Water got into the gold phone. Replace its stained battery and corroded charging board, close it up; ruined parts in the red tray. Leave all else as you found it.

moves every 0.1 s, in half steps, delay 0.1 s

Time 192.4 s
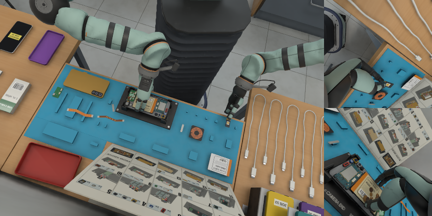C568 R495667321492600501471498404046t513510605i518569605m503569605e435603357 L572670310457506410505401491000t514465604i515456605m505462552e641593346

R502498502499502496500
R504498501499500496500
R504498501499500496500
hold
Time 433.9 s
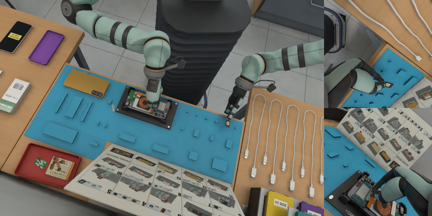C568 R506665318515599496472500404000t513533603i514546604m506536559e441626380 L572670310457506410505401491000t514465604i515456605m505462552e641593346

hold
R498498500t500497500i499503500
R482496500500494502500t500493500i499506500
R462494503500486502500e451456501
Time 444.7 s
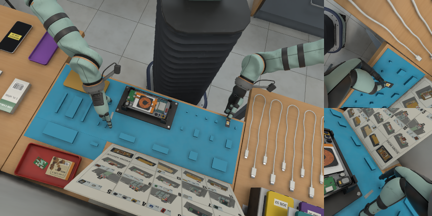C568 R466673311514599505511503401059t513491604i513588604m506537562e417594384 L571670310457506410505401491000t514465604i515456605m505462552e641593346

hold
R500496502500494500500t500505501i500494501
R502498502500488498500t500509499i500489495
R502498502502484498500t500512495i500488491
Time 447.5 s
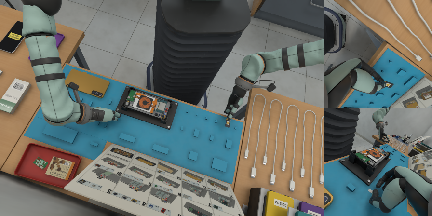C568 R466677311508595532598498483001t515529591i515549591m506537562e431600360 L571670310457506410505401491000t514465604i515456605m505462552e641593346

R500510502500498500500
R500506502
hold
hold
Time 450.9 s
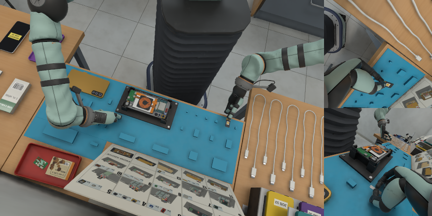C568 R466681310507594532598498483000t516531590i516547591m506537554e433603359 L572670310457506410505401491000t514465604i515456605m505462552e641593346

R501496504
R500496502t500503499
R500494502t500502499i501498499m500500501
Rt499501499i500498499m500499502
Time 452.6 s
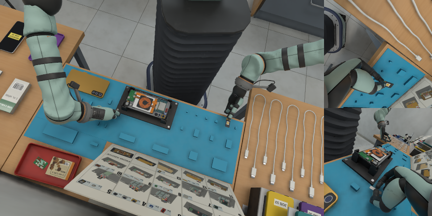C568 R465678314508594532598499479000t515531590i515547592m506537556e429600363 L571670310457506410505401491000t514465604i515456605m505462552e641593346

R494498536502514498500
R494498536502512498500
R495500532502508498500m500500501
R497502523502506500500
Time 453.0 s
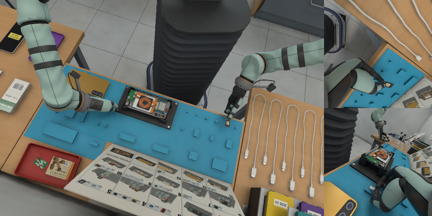C568 R464678322513594532596497471000t515531590i515547592m506537557e424597370 L571670310457506410505401491000t514465604i515456605m505462552e641593346

R499502515
R500500508
R501498504
hold
hold
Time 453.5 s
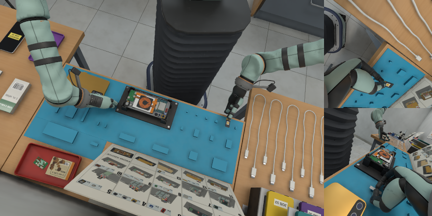C568 R463679323513594533595498469000t515531590i515547592m506537558e423597371 L571670310457506410505401491000t514465604i515456605m505462552e641593346

Rt500501500i500499500
Rt500499500i500499500
Ri500501500
Rt500498500i500502500
Rt500498500i500503500
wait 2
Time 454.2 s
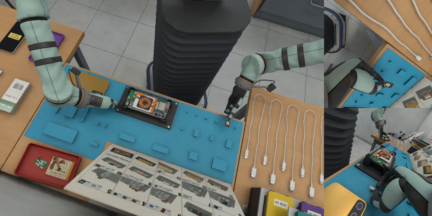C568 R463679324513594533595497469001t515529590i516549591m506537558e423597371 L571670310457506410505401491000t514465604i515456605m505462552e641593346

Ri499501500
Rt500501500
R502494502i499502500m500500501
R500488502t500500501i500501500m500500502
R500482502500502500500m500500503
R503484503498506500500m499500503
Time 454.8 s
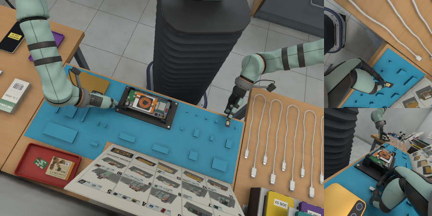C568 R463678323513594533595498469002t515529590i515551592m506537559e422596372 L571670310457506410505401491000t514465604i515456605m505462552e641593346

R501488504498512502500
R500490502499520504500m500500502
R500490502497526507500m500500501
R500490502495530507500
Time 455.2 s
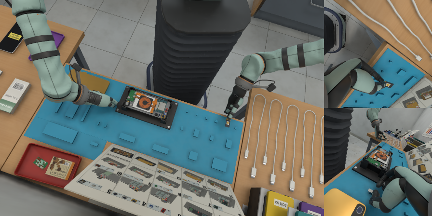C568 R463676323514594530591500458002t515529591i515551592m505536562e420592375 L571670310457506410505401491000t514465604i515456605m505462552e641593346

R501490504495534507500
R501488504495534507500
R500488502495534507500
R501490504498534509500
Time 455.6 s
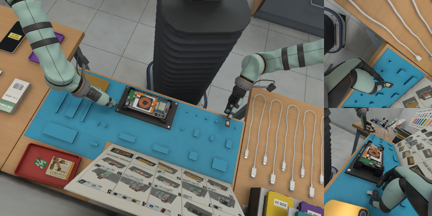C568 R463674323515596523577503437002t515529591i515551592m505536562e416586380 L571670310457506410505401491000t514465604i515456605m505462552e641593346

R501490504498534509500
R500490502496532509500e496458491
R500490502496530509500e501452477
R498490502497526507500e502460481
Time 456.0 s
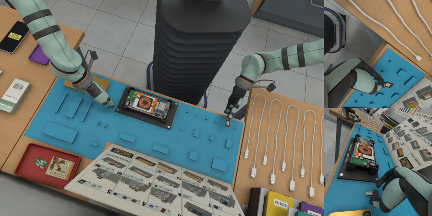C568 R463673323514597518561506421002t515529591i515551592m505536562e416579379 L571670310457506410505401491000t514465604i515456605m505462552e641593346

R500490502497520505500e502476489
R503494503497512503500e500490498
R502494502498506500500
hold
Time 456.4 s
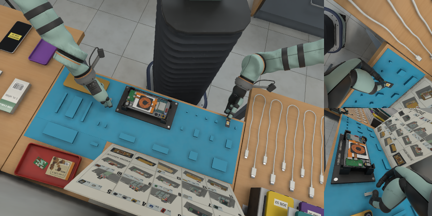C568 R463672323513598513547506412002t515529591i515551592m505536562e416573377 L571670310457506410505401491000t514465604i515456605m505462552e641593346

hold
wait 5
Rt500499501i500501502
Rt500493507i498509509
Rt499479513i497523513
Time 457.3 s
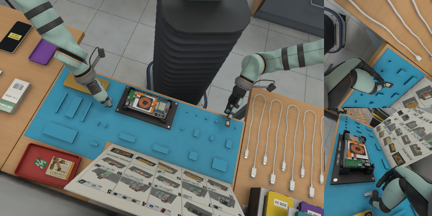C568 R463672323514598514547506412005t515527593i515553595m505536562e416573377 L571670310457506410505401491000t514465604i515456605m505462552e641593346

Rt500469512i498532510
Rt500469505i500527503
Rt499480500i501515499
Rt498490498i500506498
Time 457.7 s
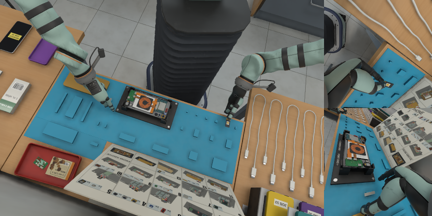C568 R463672323514598514547506412055t514494604i513586605m505537562e416573377 L571670310457506410505401491000t514465604i515456605m505462552e641593346

hold
hold
Rt500499500i500502499
hold
R505496503t500509501i500496500
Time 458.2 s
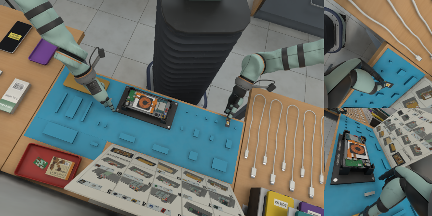C568 R463672323514598514547506412059t513489603i513585605m505537562e416573377 L571670310457506410505401491000t514465604i515456605m505462552e641593346

R505498503500504500500t500516501i500491500
R502498502498508502500t500515501i500490500
R503498503499510504500t500512500i500493499
R503498503499514504500t500513500i500492499
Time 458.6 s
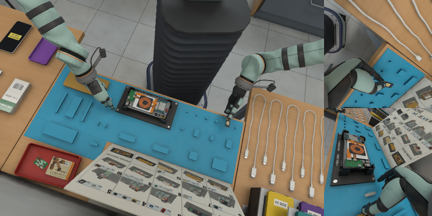C568 R463672323513598513544506410041t513503604i513576606m505537562e415575379 L571670310457506410505401491000t514465604i515456605m505462552e641593346

R502498502497518505500t500512500i500489500
R500498502497520505500t500511500i500488500
R500498502497522505500t500509500i500488500
R502498502495522505500t500499500i500497500
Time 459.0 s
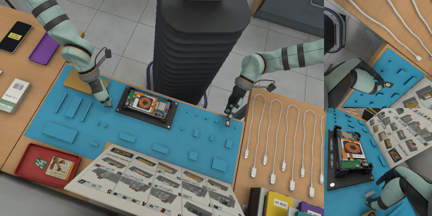C568 R463672324511599510530506405020t513517605i513563606m505537562e414582386 L571670310457506410505401491000t514465604i515456605m505462552e641593346

R502498502495522505500t501511497i502487497m500500499
R503500503497522507500t500501500i500497500m500500501
R504500501497522507500t500503500
R504498501497522505500t501509498i501491498m500500499
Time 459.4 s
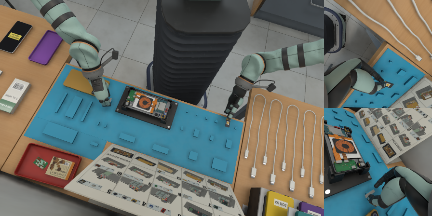C568 R463673323509599506513505401010t513523604i513554605m505536562e415588390 L571670310457506410505401491000t514465604i515456605m505462552e641593346

R503498503497522505500t500499500i500501500m500500499
R503498503497522507500t499499501m500501500
R502498502497522507500i499506501m500500501
R502500502497522507500
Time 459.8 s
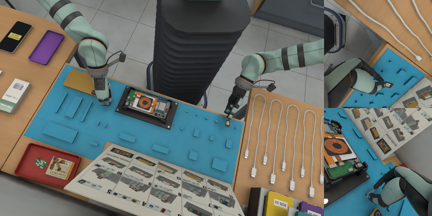C568 R463673323505600503495503400009t513524604i513555605m505537562e416595393 L571670310457506410505401491000t514465604i515456605m505462552e641593346

R502498502497520507500
R502498502497520505500
R502498502497518505500
R503498503497514505500
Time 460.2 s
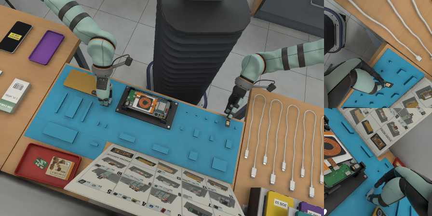C568 R463673323502600500479501402011t512523605i513556605m505537563e418601395 L571670310457506410505401491000t514465604i515456605m505462552e641593346

R503498503498510502500
R502498502500508502500
R502498502
hold
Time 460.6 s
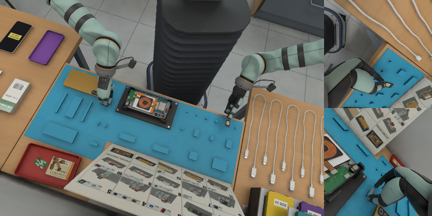C568 R464674323500600500472500404011t512523605i513556605m505537563e420604395 L571670310457506410505401491000t514465604i515456605m505462552e641593346

hold
R500502502498496500500
R498508502
R499508504500496500500
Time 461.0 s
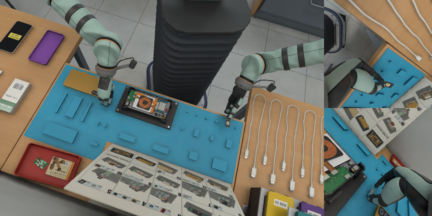C568 R464674323500600499473499404011t512523605i513556605m505537563e420604395 L572670310457506410505401491000t514465604i515456605m505462552e641593346

R501506504
R502502502500500500500
hold
hold
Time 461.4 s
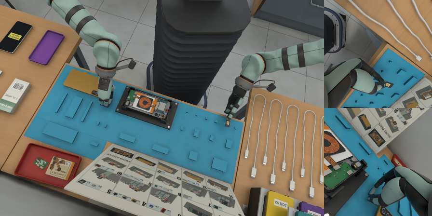C568 R464676323500600499475499403010t512523605i513556605m505537563e420605396 L572670310457506410505401491000t514465604i515456605m505462552e641593346

Rt501504500i500499501
Rt501505500i500496501
R500500502
Rt501505499i500496499
Rt501510498i501491498m500500499
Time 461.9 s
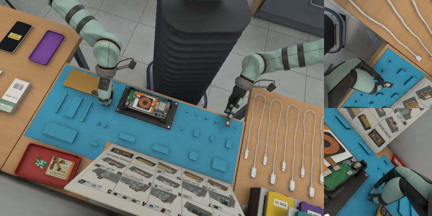C568 R464676323500600499475499403007t512526605i513554606m505537562e420604395 L572670310457506410505401491000t514465604i515456605m505462552e641593346

Rt501513496i502488496m500500497
Ri502488496
Rm500500497
Ri501489497m500500497
Ri501488496
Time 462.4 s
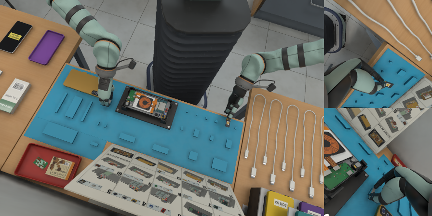C568 R464676323500600499475499403006t512526605i513553606m505537559e420604396 L572670310457506410505401491000t514465604i515456605m505462552e641593346

hold
Rt501513496m500500497
hold
hold
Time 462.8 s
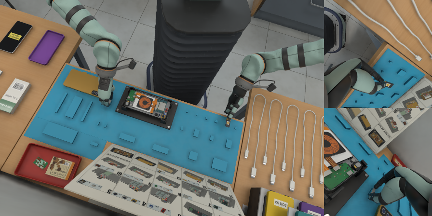C568 R464676323500600499475499403006t512526605i513553606m505537557e420604396 L572670310457506410505401491000t514465604i515456605m505462552e641593346

R500500502m500500498
R500498502
hold
R500496502m500501499
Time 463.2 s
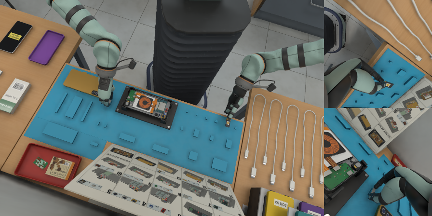C568 R464675323500600499475499403005t512527605i513553606m505537554e420604395 L572670310457506410505401491000t514465604i515456605m505462552e641593346

hold
R500494500
R500492502
hold
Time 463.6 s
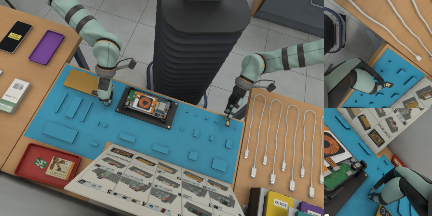C568 R463675323500600499475499403006t512527605i513553606m506538553e419604395 L571670310457506410505401491000t514465604i515456605m505462552e641593346

R500494502
hold
hold
hold
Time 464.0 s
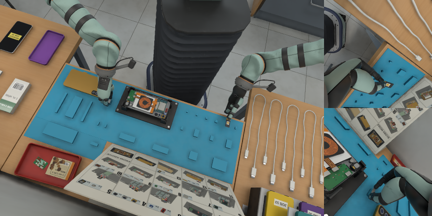C568 R463675323500600499475499403006t512527605i513553606m506538553e419604396 L572670310457506410505401491000t514465604i515456605m505462552e641593346

R502486502
R505472503
R507462503t501511497i501490497
R509458504500500498500
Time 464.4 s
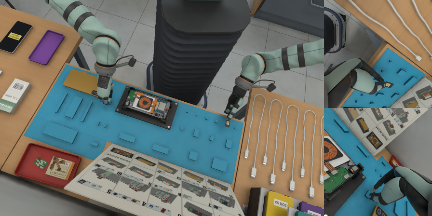C568 R464670324500600499475499403006t512527605i513553606m506538553e418601395 L571670310457506410505401491000t514465604i515456605m505462552e641593346

R522462507499502496500
R539470510498504492500
R556482512497504488500
R567494516496504484500e521542501
